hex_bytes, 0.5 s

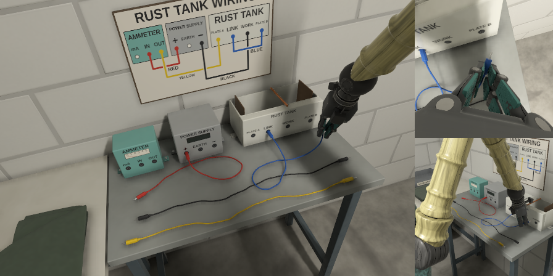R 316 597 711, -11 94 31, 95 20 -25, 10. Camera 1503, -7 64 77, 99 11 0

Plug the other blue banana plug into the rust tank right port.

82D8A588C77265E3C6FFF
